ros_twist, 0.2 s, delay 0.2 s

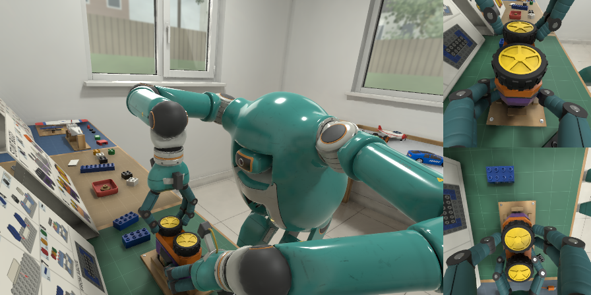R 476 72 913, -1 -1 -100, -100 0 1, 49, tips 0 -34 145, 12 32 146, -12 33 147. L 476 156 852, 0 -81 -58, -100 1 -1, 49, tips 0 34 145, 12 -32 146, -12 -32 146. Base. Camera 710 515 1255, -61 -73 -31, -78 63 6

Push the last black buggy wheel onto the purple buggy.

right_twist: {linear: {x: 0.000, y: 0.000, z: 0.000}, angular: {x: 0.00, y: 0.00, z: 0.00}}
right_gripper: {position: 0.071}
right_thumb: {thumb_x: 0.000, thumb_y: -0.044, thumb_z: 0.001}
right_index: {index_x: 0.000, index_y: 0.051, index_z: 0.000}
right_middle: {middle_x: 0.000, middle_y: 0.046, middle_z: -0.005}
left_twist: {linear: {x: 0.000, y: 0.000, z: 0.000}, angular: {x: 0.00, y: 0.00, z: 0.00}}
left_gripper: {position: 0.074}
left_thumb: {thumb_x: 0.000, thumb_y: 0.066, thumb_z: -0.001}
left_index: {index_x: 0.000, index_y: -0.067, index_z: 0.000}
left_middle: {middle_x: 0.000, middle_y: -0.067, middle_z: 0.000}
cmd_vel: {linear: {x: 0.000, y: 0.000}, angular: {z: 0.00}}
